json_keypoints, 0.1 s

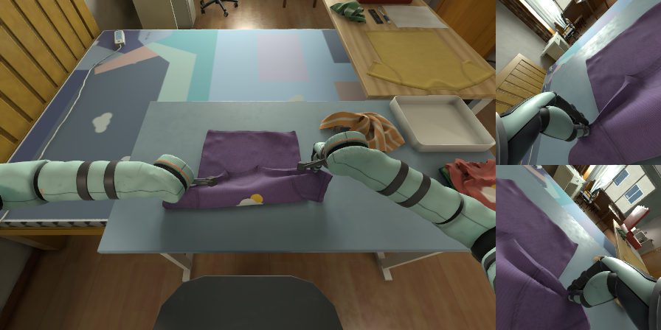R 466 -187 848, -5 0 -100, 99 -11 -5, 0, tips 11 32 105, 18 39 104, 2 41 106. L 417 171 832, -5 0 -100, -93 -36 5, 0, tips 13 -31 105, 18 -43 105, 4 -40 106. Base. Head 0 50. Camera 126 0 1371, 55 0 -83, 0 -100 0
{"right": {"points": [472.0, -187.8, 967.4, 455.9, -186.1, 848.1, 475.7, -188.3, 847.1], "thumb": [10.9, 31.7, 104.9], "index": [18.2, 38.8, 104.4], "middle": [2.1, 40.7, 105.5]}, "left": {"points": [423.5, 170.9, 952.0, 407.8, 167.7, 832.7, 426.4, 175.0, 831.7], "thumb": [12.8, -31.4, 105.4], "index": [18.2, -42.6, 105.4], "middle": [3.7, -40.4, 106.1]}, "base": [0.0, 0.0, 0.000], "head": [0.001, 0.874]}

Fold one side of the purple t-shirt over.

{"right": {"points": [462.9, -188.3, 980.1, 447.6, -186.9, 860.6, 467.5, -188.7, 859.7], "thumb": [16.2, 62.7, 89.1], "index": [14.4, 20.3, 94.2], "middle": [4.5, 30.5, 99.1]}, "left": {"points": [417.0, 170.6, 962.1, 401.0, 167.6, 842.8, 419.9, 174.0, 841.8], "thumb": [16.8, -64.4, 88.4], "index": [15.4, -23.7, 95.3], "middle": [4.3, -28.4, 98.5]}, "base": [0.0, 0.1, 0.000], "head": [0.003, 0.871]}
